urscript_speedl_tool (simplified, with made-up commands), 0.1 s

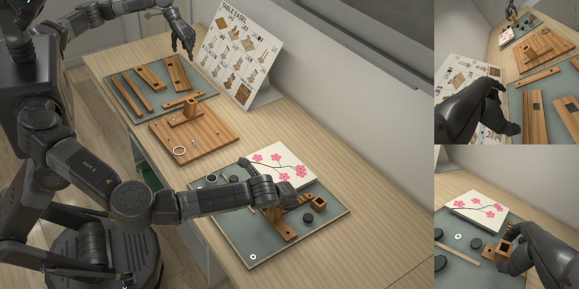R 164 939 709, -11 97 20, 85 -1 52, 49, tips 15 15 124, 24 78 125, 7 79 125, -10 40 66, -21 39 59. L -141 874 1418, 0 100 0, -72 0 69, 56, tips 15 2 124, 15 -95 125, 6 -44 74, -10 -40 66, -22 -39 60. Base. Camera 1887, 0 70 71, 100 0 0

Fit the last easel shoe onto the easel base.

right: speedl(in_tool([0.000, 0.000, 0.000, 0.00, 0.00, 0.00]), a=5)
right: rq_move(124)
right: set_thumb([0.000, 0.000, 0.000])
right: set_index([0.000, 0.000, 0.000])
right: set_middle([0.000, 0.000, 0.000])
right: set_ring([0.000, 0.000, 0.000])
right: set_little([0.000, 0.000, 0.000])
left: speedl(in_tool([0.000, 0.000, 0.000, 0.00, 0.00, 0.00]), a=5)
left: rq_move(106)
left: set_thumb([0.000, 0.000, 0.000])
left: set_index([0.000, 0.000, 0.000])
left: set_middle([0.000, 0.000, 0.000])
left: set_ring([0.000, 0.000, 0.000])
left: set_little([0.000, 0.000, 0.000])
set_base([0.000, 0.000, 0.00])
